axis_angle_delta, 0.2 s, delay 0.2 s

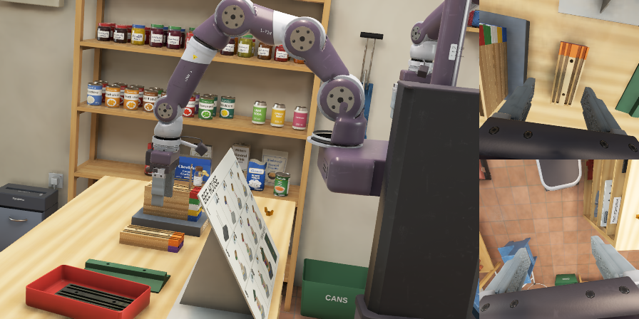R 345 -58 357, 0 0 -100, 0 100 0, 94. L 129 588 123, 0 0 -100, -99 17 0, 72. Base. Camera -1407 432 611, 97 -2 -24, 1 -99 10

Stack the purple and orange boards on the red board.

right position: 0.0 0.0 0.0
left position: -2.1 0.4 -3.7; rotation: 0.89 0.45 0.09 0.5
base: 0.0 0.0 0.0
